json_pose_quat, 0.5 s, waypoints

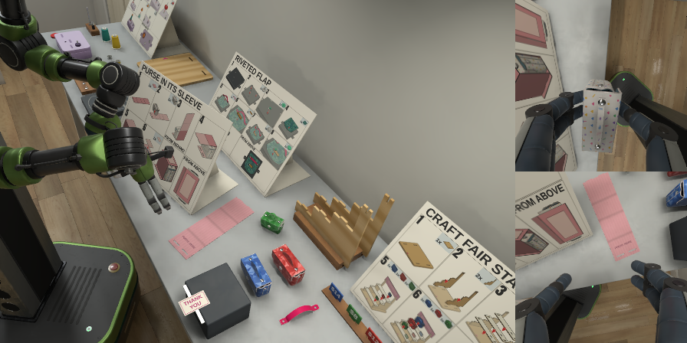R 462 -82 1009, 23 12 -96, 52 -86 2, 85, tips 0 -51 146, 12 50 147, -12 50 147. L 303 46 977, 14 -18 -97, -80 -60 0, 36, tips 0 27 145, 12 -27 147, -12 -27 147. Base. Camera 704 -719 1725, 0 73 -69, 99 8 9
{"right": {"position": [0.462, -0.082, 1.009], "rotation": [0.026, -0.954, -0.268, -0.130], "gripper": 0.085, "thumb": [0.000, -0.051, 0.146], "index": [0.012, 0.050, 0.147], "middle": [-0.012, 0.050, 0.147]}, "left": {"position": [0.303, 0.046, 0.977], "rotation": [0.050, 0.888, -0.445, 0.103], "gripper": 0.036, "thumb": [0.000, 0.027, 0.145], "index": [0.012, -0.027, 0.147], "middle": [-0.012, -0.027, 0.147]}, "base": [0.000, 0.000, 0.000]}

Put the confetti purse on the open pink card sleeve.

{"right": {"position": [0.463, -0.081, 1.009], "rotation": [0.027, -0.954, -0.268, -0.130], "thumb": [0.000, -0.052, 0.146], "index": [0.012, 0.051, 0.147], "middle": [-0.012, 0.051, 0.147]}, "left": {"rotation": [0.052, 0.889, -0.445, 0.099], "gripper": 0.022, "thumb": [0.000, 0.010, 0.141], "index": [0.012, -0.013, 0.143], "middle": [-0.012, -0.012, 0.143]}, "base": [0.092, -0.103, 0.086]}
